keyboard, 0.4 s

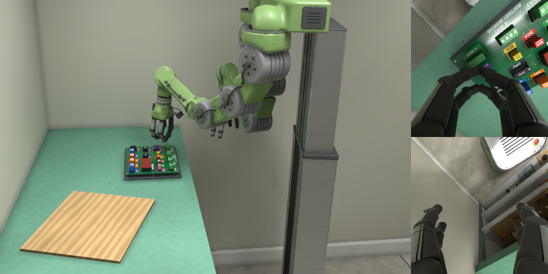R 100 762 2022, 0 100 0, -54 0 -84, 126, tips 18 -74 147, 18 74 147, -18 74 147, -18 -74 147. L -166 733 1845, -9 99 6, -54 0 -84, 0, tips 19 5 146, 18 -6 146, -18 -5 146, -18 5 146. Base. Camera 805, 1 37 93, 100 -2 0

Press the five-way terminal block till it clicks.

L> d8 f18 w1
